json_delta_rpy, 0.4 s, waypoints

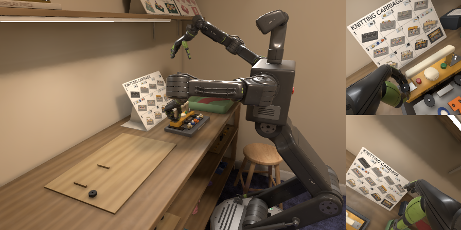R 563 -179 384, 0 0 -100, 100 0 0, 96, tips 15 -12 123, 21 106 124, 4 106 125, -13 107 122, -28 104 102. L 492 52 76, -3 -20 -98, -99 11 1, 18, tips 17 -29 124, 23 -63 125, 6 -62 125, -10 -42 56, -22 -42 51. Base. Camera -41 1133 574, 42 -83 -37, -89 -45 -1

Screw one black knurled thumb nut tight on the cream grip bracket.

{"right": {"position": {"x": -0.3, "y": 0.3, "z": 0.4}, "thumb": {"thumb_x": -0.1, "thumb_y": 0.0, "thumb_z": 0.0}}, "left": {"position": {"x": -0.2, "y": 0.1, "z": 0.9}, "rotation": {"roll": -0.6, "pitch": -0.3, "yaw": -15.0}, "grip": 0.03, "thumb": {"thumb_x": -2.0, "thumb_y": -28.6, "thumb_z": -11.5}, "index": {"index_x": -1.9, "index_y": 15.0, "index_z": -6.1}, "middle": {"middle_x": -0.7, "middle_y": 14.6, "middle_z": -6.6}, "ring": {"ring_x": -0.4, "ring_y": 0.2, "ring_z": 0.0}, "little": {"little_x": 0.5, "little_y": 0.3, "little_z": 0.3}}, "base": {"forward": -0.1, "left": 0.0, "turn_left": 0.0}}
